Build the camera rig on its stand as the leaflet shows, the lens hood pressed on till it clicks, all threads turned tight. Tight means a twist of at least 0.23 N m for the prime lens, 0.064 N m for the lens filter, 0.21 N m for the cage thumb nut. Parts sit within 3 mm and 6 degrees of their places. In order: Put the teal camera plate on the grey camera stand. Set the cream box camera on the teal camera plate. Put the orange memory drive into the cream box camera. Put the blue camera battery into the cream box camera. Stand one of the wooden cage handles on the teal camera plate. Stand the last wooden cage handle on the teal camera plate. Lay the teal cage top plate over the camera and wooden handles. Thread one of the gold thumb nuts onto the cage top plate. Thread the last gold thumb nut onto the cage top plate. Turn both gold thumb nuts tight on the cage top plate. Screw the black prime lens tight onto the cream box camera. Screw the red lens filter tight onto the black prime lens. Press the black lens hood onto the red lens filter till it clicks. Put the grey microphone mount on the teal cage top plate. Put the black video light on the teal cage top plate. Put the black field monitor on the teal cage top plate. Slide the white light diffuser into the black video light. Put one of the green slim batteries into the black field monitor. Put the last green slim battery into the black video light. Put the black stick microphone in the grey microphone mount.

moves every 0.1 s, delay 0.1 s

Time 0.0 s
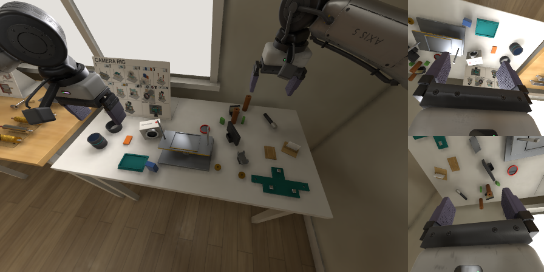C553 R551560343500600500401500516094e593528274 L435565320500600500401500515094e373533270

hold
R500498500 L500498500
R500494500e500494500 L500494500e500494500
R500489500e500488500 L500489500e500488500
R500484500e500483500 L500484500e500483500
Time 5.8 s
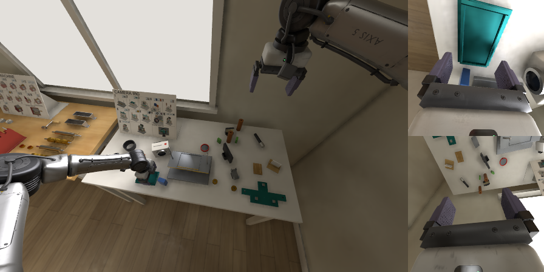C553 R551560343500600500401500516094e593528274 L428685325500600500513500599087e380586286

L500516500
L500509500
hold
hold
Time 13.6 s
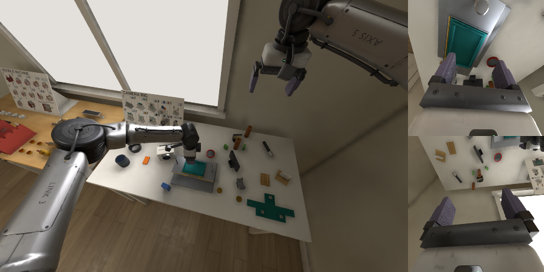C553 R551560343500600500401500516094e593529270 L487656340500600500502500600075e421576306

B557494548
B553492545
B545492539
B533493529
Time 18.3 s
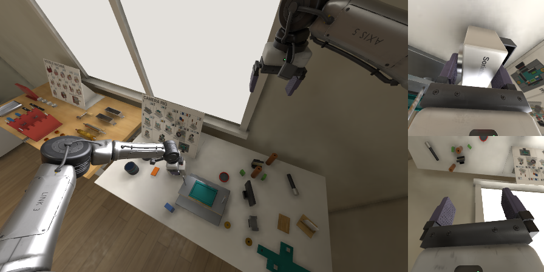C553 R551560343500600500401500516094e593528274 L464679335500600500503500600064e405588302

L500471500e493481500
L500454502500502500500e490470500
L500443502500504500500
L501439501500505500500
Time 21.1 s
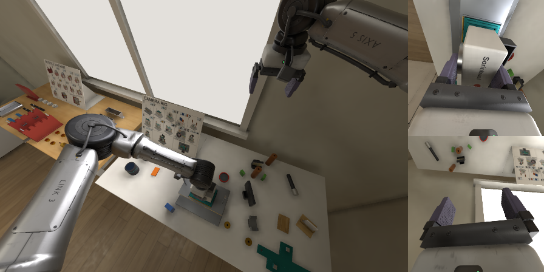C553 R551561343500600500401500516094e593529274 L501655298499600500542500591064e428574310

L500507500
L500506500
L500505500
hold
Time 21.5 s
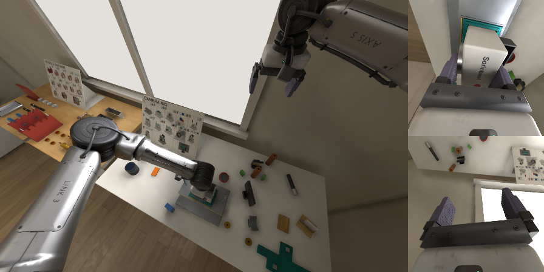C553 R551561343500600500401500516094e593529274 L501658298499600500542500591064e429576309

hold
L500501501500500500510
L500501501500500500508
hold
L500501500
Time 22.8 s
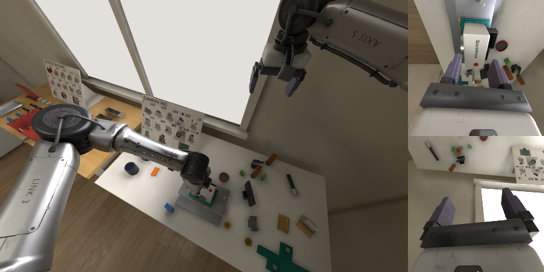C553 R551560343500600500401500516094e593528274 L498638300507600506554491584050e421564308

L461495520514524489500
L454508522518526489500
L451516523521526491500e433514463
L450520523524525494500e441516460
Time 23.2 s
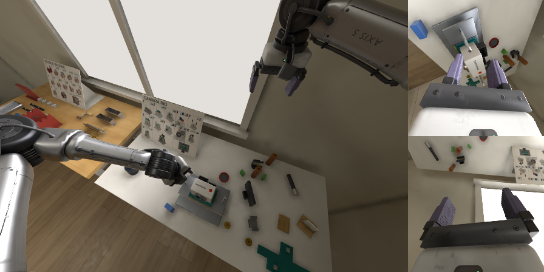C553 R551560343500600500401500516094e593529274 L480638309528593523576464554050e395564298

L450521524526523497500e449516459
L449522524527520502500
L449524524528517506500
L450526524530514510500
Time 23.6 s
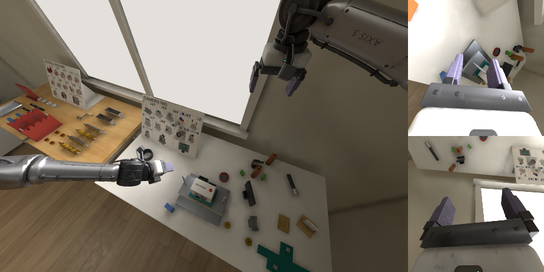C553 R551560343500600500401500516094e593529274 L457647320540580545587451509050e372571280

L451529523531512514500
L456534521530510518500
L462539519529508520500
L472544514524506517500
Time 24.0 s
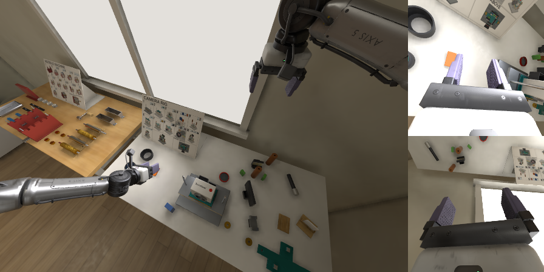C553 R551560343500600500401500516094e593529274 L437661329534562570594477475050e363582268

L481547509518504513500e513532507
L491539506511502508500
L498528503
L500515501
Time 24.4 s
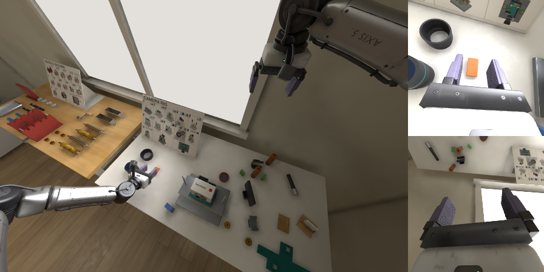C553 R551560343500600500401500516094e593529274 L430679332529550581594500466050e366595269

L501505501
hold
hold
L500508501500499500500
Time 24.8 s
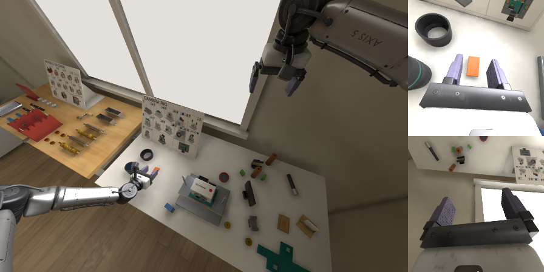C553 R551560343500600500401500516094e593529274 L430682333529550582594500467050e368597270

L499516501
L500519501
L501517500
L500511500
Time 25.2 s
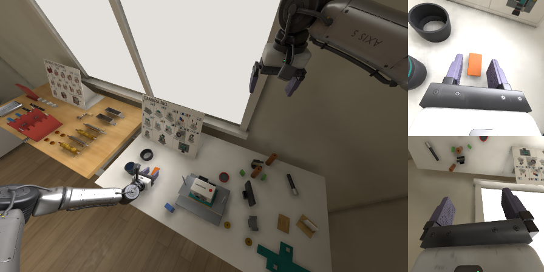C553 R551560343500600500401500516094e593529274 L429688333528550582595500467050e370601271

hold
hold
L500499500500500500460
L500500499500500500460
L500500500500500500460
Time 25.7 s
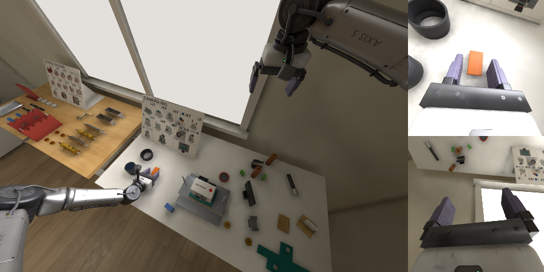C553 R551560343500600500401500516094e593529274 L430690333528550582595500467050e372603271

L500500500
L500500500500500500460
L500500500500500500464
hold
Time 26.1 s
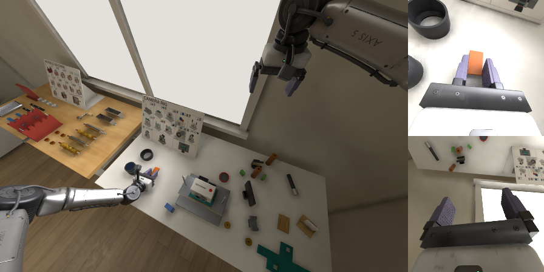C553 R551560343500600500401500516094e593529274 L430690333528550582595500467029e372603271

hold
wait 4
L500487500
L500472500
L499457501e484471494
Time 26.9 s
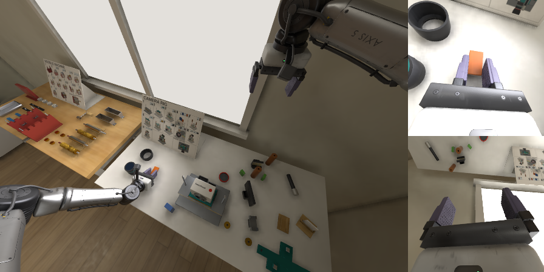C553 R551560343500600500401500516094e593529274 L430686333528550582595500467029e371602271

L500448501499500501500
L502444500494500503500
L505445498489500505500
L510451497485500506500
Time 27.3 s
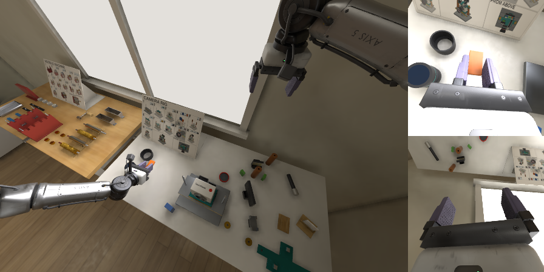C553 R551560343500600500401500516094e593529274 L430663333526556579595501468029e363587267

L515459496483500507500e504461512
Re500500500 L522464494481501508500e513461522
L532466492478501510500e520467528
L541472488476500511500e530478536
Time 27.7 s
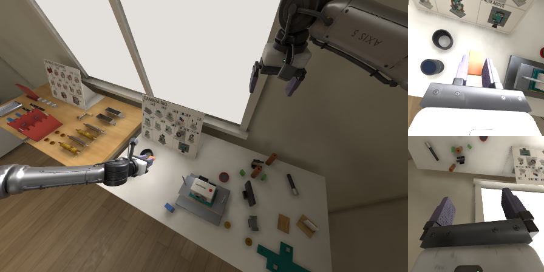C553 R551560343500600500401500516094e593529274 L438645330519577561594503467029e364570271

L550480485475501511500e543479545
L555487484475501510500e555477549
L556491485475501510500
L556494484475501510500
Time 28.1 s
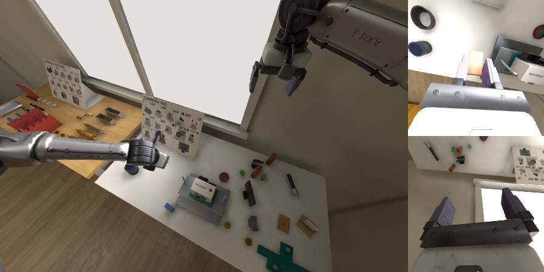C553 R551560343500600500401500516094e593529274 L459637324506596528593504464029e381560288

L557494484475501510500
L557494483475501510500
L557494483475501509500e567504523
L556496483476501508500e568512518
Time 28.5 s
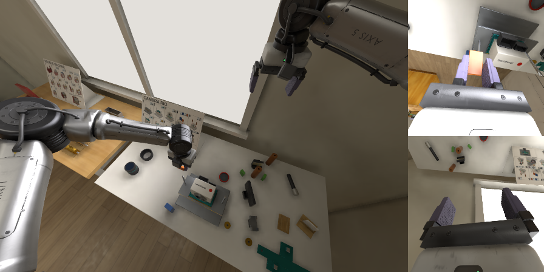C553 R551560343500600500401500516094e593529274 L484634317491599491592504461029e410557304

L555499484476501508500e564518512
L549503485480501506500e559521507
L542509488486500504500e548520502
L531517492492500503500
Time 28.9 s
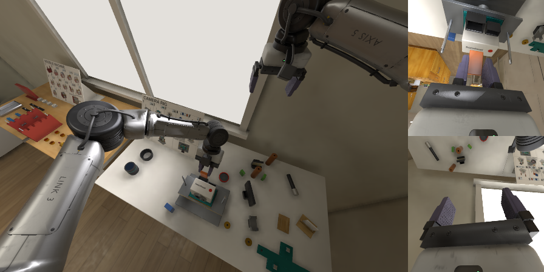C553 R551560343500600500401500516094e593529274 L506635310481589460591501458029e438564310

L518524495496500501500
L508526498499500500500
L502525500500500500500
L500518500
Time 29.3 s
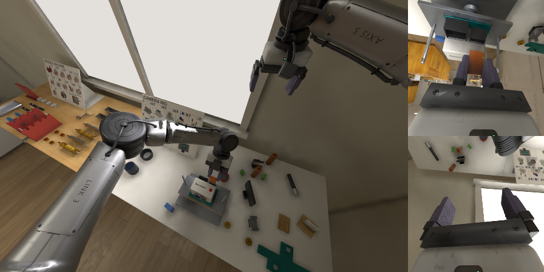C553 R551559343500600500401500516094e593528274 L514644308479586454591500458029e450572310

L500509500
hold
hold
hold
L499503499
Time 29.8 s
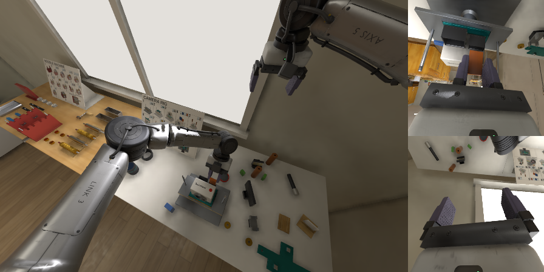C553 R551559343500600500401500516094e593528274 L514648308479587454591500458029e451576310

L498507497e502500500
L498510498
L500509499
L500506500
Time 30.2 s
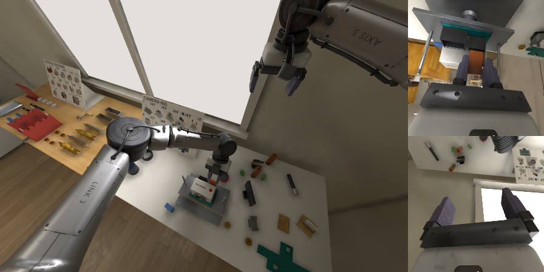C553 R551560343500600500401500516094e593529274 L513652308479586454591500458029e451578309

hold
hold
hold
L500506500
L500512500
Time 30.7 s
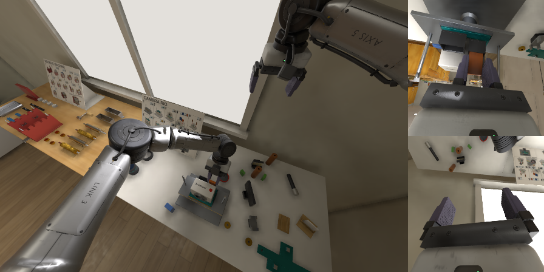C553 R551560343500600500401500516094e593529274 L513653307479586454591500458029e451578309

L500514500
L500511500
L500506501
hold
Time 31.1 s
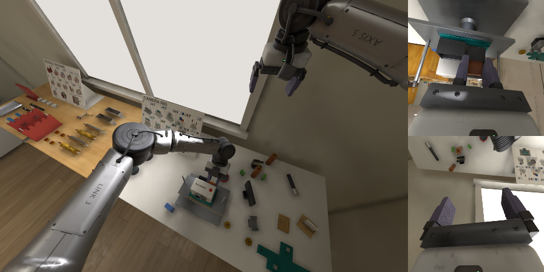C553 R551560343500600500401500516094e593529274 L513658307479587454591500458029e452582309

hold
L500502500501500500510
L500502500501500500506
hold
hold
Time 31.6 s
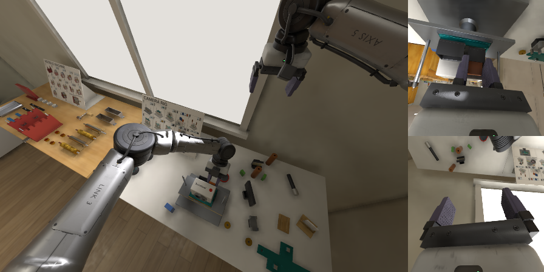C553 R551560343500600500401500516094e593529274 L513658308479586454591500459029e452582309

L500498500500500500500
L500487500
L500474500e494481502
L498463501501500499500e490472503
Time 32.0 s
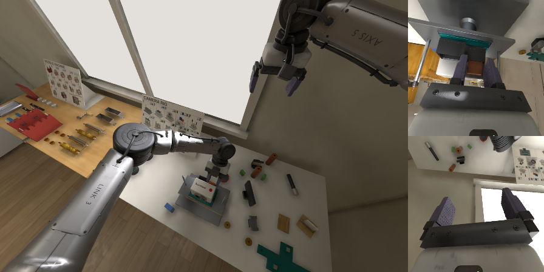C553 R551560343500600500401500516094e593529274 L513656307479586454591500459035e452581309

L495457501502500499517e486470503
Re500499500 L487458500503501498500e478470502
L479464500504502497500e471472501
L468474500505502497500e461477499
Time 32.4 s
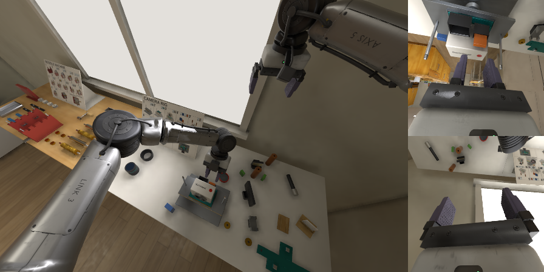C553 R551561343500600500401500516094e593529274 L510640308481588457591500458035e445569310

L458483500506502496500e452480496
L449495500508502495500e443485492
L444506500508503495500e439492488
L442513498508503495500
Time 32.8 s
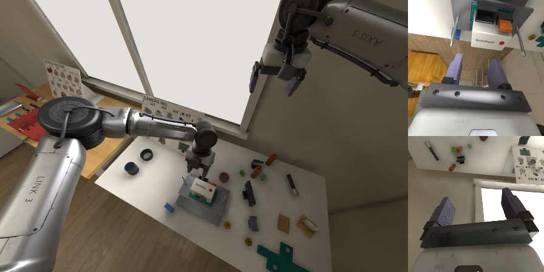C553 R551560343500600500401500516094e593529274 L493631308485593467589498455052e425559308

L444518496508503496500
L450522491508503496500
L458525486508503496500e456507480
L471529481507502496500
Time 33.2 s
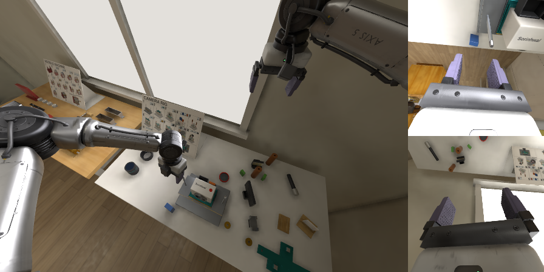C553 R551560343500600500401500516094e593528274 L469638306491598480587498451052e399561300

L484532477507502497500
L495538472508502497500
L502544469508503496500
L504549474507503496500e501545498
